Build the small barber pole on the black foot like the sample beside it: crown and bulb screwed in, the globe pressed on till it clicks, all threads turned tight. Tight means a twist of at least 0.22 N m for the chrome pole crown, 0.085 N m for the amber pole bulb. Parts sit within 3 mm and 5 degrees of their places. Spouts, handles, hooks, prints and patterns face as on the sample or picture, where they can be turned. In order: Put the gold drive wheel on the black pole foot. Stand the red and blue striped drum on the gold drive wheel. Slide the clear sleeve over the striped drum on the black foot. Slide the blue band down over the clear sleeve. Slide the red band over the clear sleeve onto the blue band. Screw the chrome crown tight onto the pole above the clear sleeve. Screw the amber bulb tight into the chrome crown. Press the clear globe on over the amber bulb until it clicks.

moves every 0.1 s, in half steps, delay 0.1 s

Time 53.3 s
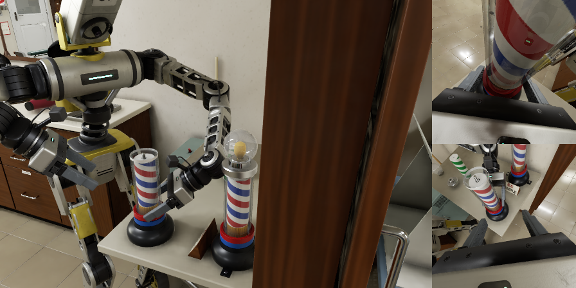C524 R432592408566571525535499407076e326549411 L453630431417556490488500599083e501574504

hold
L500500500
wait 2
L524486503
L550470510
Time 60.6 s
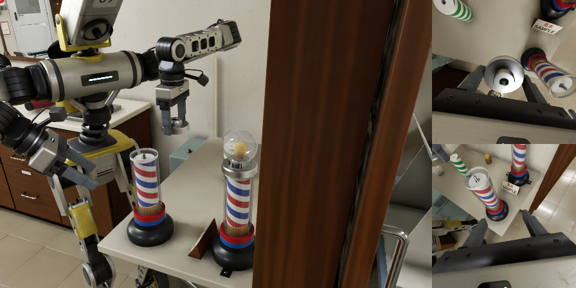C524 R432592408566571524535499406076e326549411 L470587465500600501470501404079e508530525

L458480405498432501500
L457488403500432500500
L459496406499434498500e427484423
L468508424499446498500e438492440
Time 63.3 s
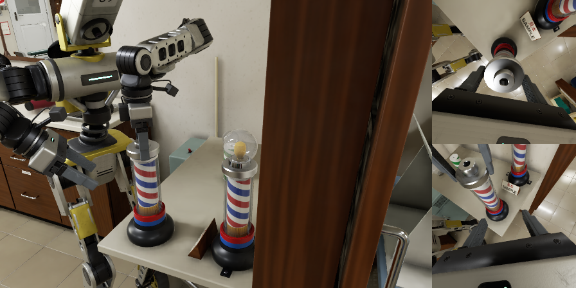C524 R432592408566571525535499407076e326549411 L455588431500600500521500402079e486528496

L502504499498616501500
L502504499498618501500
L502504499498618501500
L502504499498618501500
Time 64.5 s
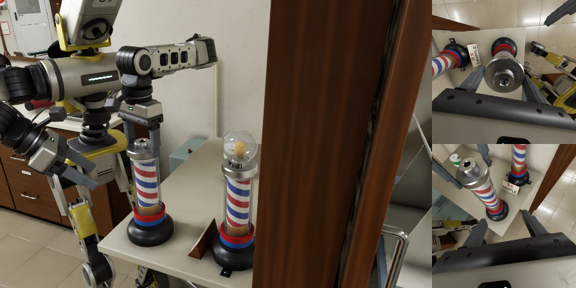C524 R432592408566571525535499407076e326549411 L455588431500600500430500571079e490539494

L501504497500618500500e503510501
L501504497500618500500
L500504500500618500500
L500504500500618500500
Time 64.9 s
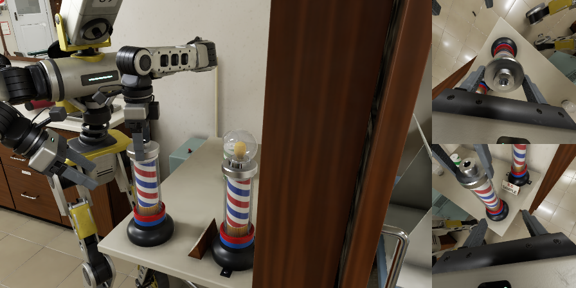C524 R432592408566571525535499407076e326549411 L455588431500600500508500600079e490542494

L500504500500618500500
L500504500500618500500
L500504500500616500500
L500504500500616500500
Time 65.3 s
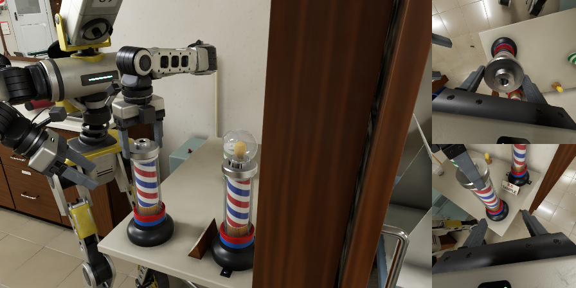C524 R432592408566571525535499406076e326549411 L455588431500600500581500559079e490544493

L500504500500610500500
L500504500500570500500
L500504500500528500500
hold
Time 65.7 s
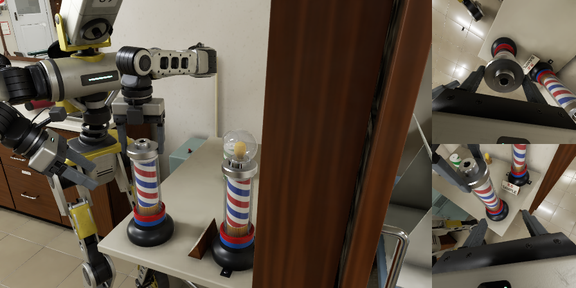C524 R432592408566571525535499407076e326549411 L455588431500600500600500492079e490545493

hold
L500500500
hold
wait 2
L500502500500480500510
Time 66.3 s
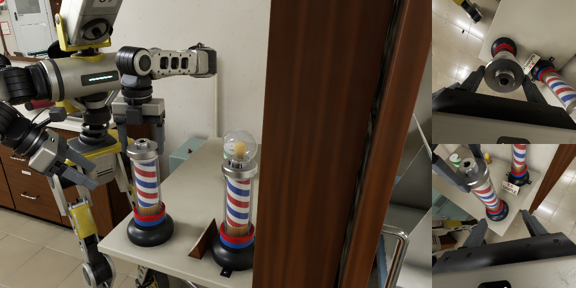C524 R432592408566571525535499407076e326549411 L455588431500600500599500489079e490545493

L501504502500456500509
L501504502500426500500
L500502500500400500500
L500500500500386500500
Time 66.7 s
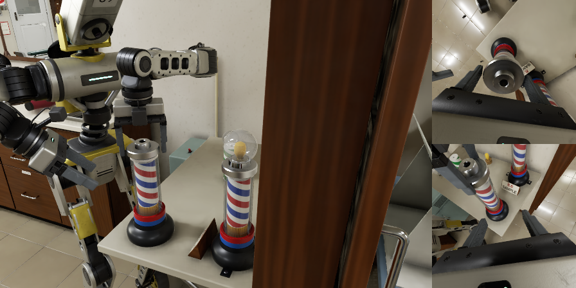C524 R432592408566571525535499407076e326549411 L455589431500600500596500529088e491545493

L500500500500384500500
L500500500500384500500
L500500500500384500500
L500500500500384500500
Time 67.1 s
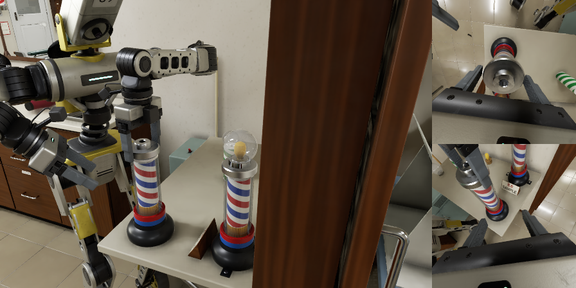C524 R432592408566571525535499407076e326549411 L455589431500600500540500592088e490544493

L500500500500384500500
L500500500500384500500
L500500500500384500500
L500500500500384500500
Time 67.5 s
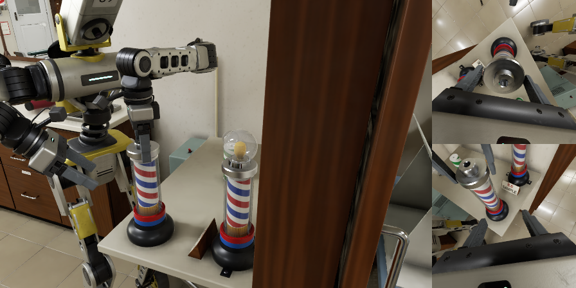C524 R432592408566571525535499407076e326549411 L455589431500600500457500590088e490542493

L500500500500384500500e498482505
L500500500500384500500
L500498500500384500500
L500500500500384500500
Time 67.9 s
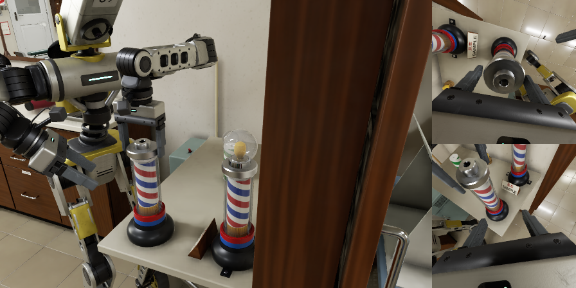C524 R432592408566571525535499407076e326549411 L455589431500600500403500526088e490539494

L500500500500384500500
L500500500500384500500
L500500500500384500500
L499500498500384500500
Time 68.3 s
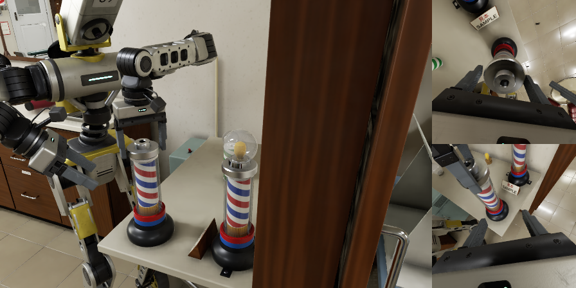C524 R432592408566571525535499407076e326549411 L455589431500600500417500444088e489536495

L500500500500384500500
L500500500500384500500
L500500500500384500500
L500500500500384500500
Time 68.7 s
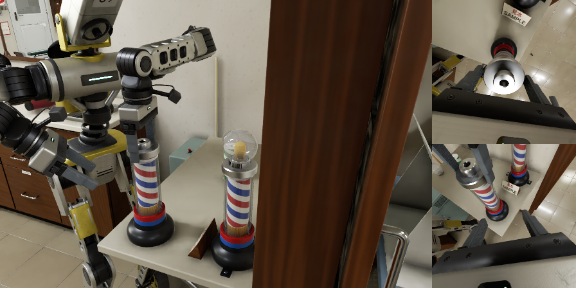C524 R432592408566571525535499407076e326549411 L455589431500600500489500401088e488533495

L500500500500392500500
L500500500500432500500e493482504
L500498500500474500500
hold
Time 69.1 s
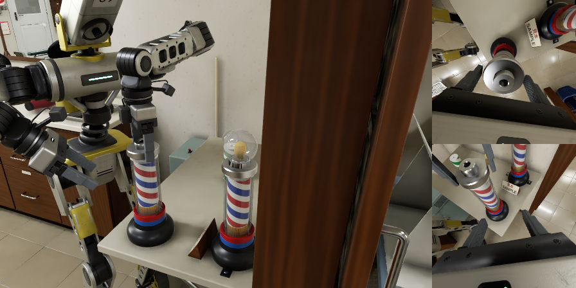C524 R432592408567571525535499407076e326549411 L455589431500600500549500413088e487529496

hold
L500500500500520500485
L500500500500544500500
L500502500500576500500
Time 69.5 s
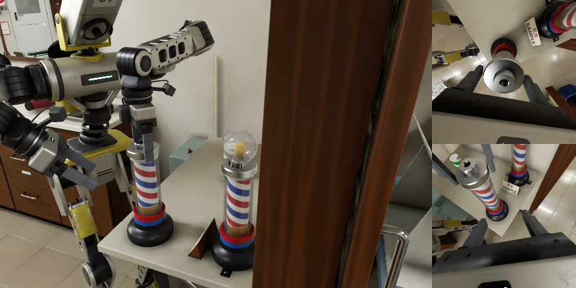C524 R432592408566571525535499407076e326549411 L455589431500600500541500409079e487529496

L500502500500602500500
L500502500500614500500
L500502500500616500493
L500502500500616500504
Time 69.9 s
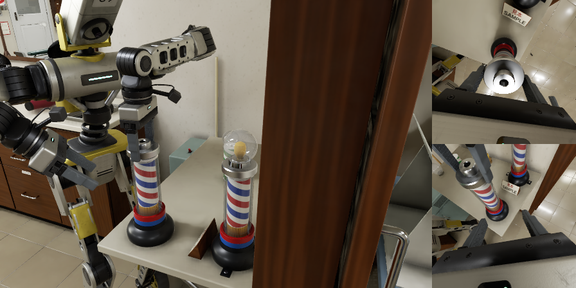C524 R432592408566571525535499407076e326549411 L455589431500600500468500405079e488533495

L500502500500616500500
L500502500500616500500
L500502500500616500500
L500502500500616500500
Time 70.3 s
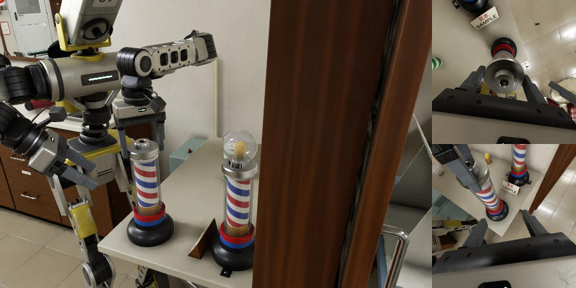C524 R432592408566571525535499406076e326549411 L455589431500600500407500462079e489536495

L500502500500616500500
L500502500500616500500
L500502500500616500500
L501502502500616500500
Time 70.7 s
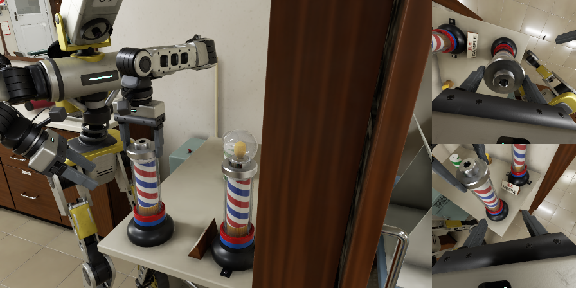C524 R432592408566571525535499406076e326549411 L455589431500600500411500545079e490540494

L501502502498616501500
L500502500498616501500
L500502500499616498500
L500502500499616498500
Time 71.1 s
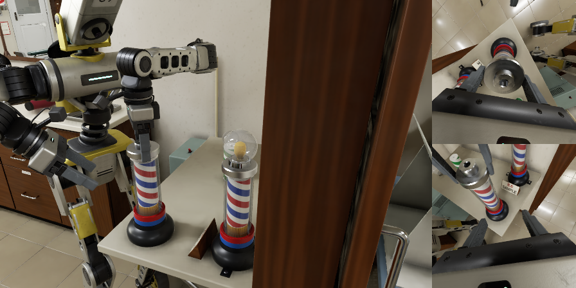C524 R432592408566571525535499406076e326549411 L455589431500600500476500597079e490542493

L502502499498616501500
L502502499498616501500
L502502499498616501500
L502502499498616501500
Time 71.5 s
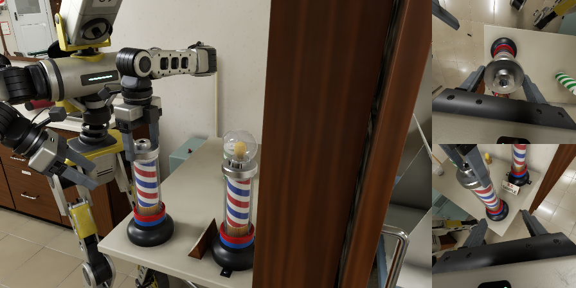C524 R432592408567571525535499406076e326549411 L455589431500600501558500581079e490545493

L502502499498616501500
L500502500498616501500
L500502500498608501500
L500502500498570501500
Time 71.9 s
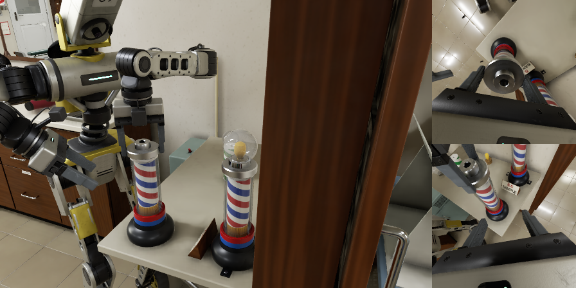C524 R432592408566571525535499407076e326549411 L455589431500600500600500510079e490546493

hold
hold
hold
L500502500500480500510
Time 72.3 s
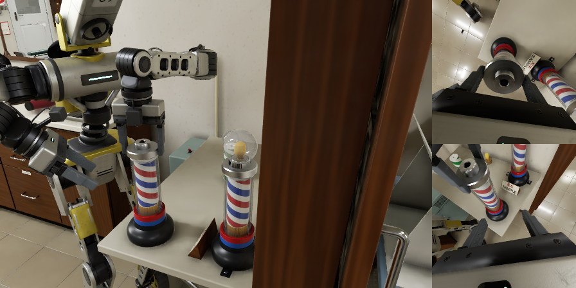C524 R432592408566571525535499407076e326549411 L455589431500600500599500489079e491547492

L500502500500456500509
L500500500498424501500
L500498500498398501500e503488505
L500500500501386502500
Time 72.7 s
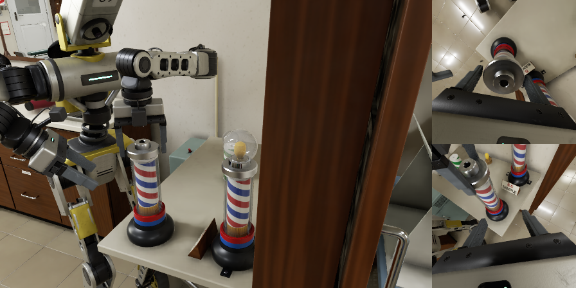C524 R432592408566571525535499407076e326549411 L455589431500600500596500530088e491546493

L500500500501384502500
L499500498500384500500
L500500500500384500500
L500500500500384500500
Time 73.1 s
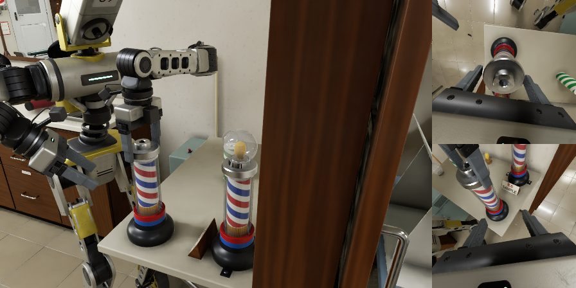C524 R432592408566571525535499407076e326549411 L455589431500600500540500592088e491544493

L500500500500384500500
L500500500500384500500
L500500500500384500500
L500498500500384500500e497482504
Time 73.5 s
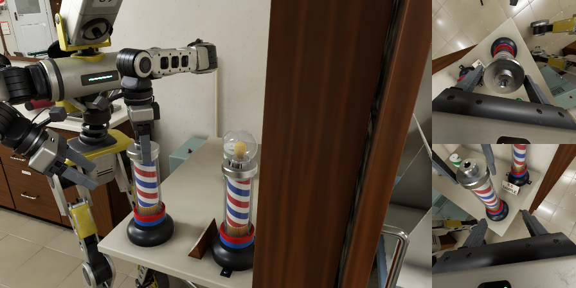C524 R432592408566571525535499407076e326549411 L455589431500600500457500590088e490543493

L500500500500384500500
L500500500500384500500
L500500500500384500500
L500500500500384500500
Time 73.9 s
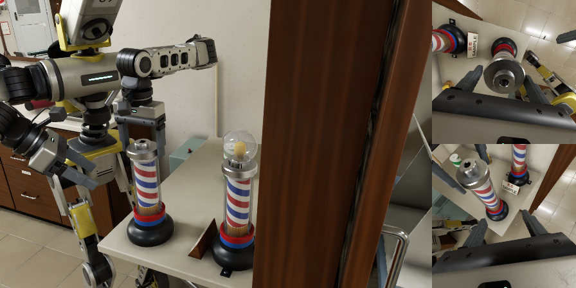C524 R432592408566571525535499407076e326549411 L455589431500600500403500526088e490539494

L500500500500384500500
L500500500500384500500
L500500500500384500500
L500500500500384500500
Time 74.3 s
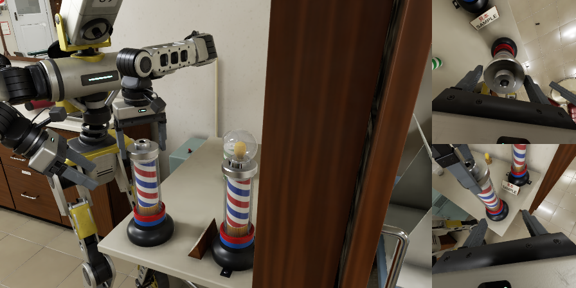C524 R432592408566571525535499407076e326549411 L455589431500600500417500444088e489537495

L500500500500384500500
L500500500500384500500
L500500500500384500500e491476505
L500500500500384500500
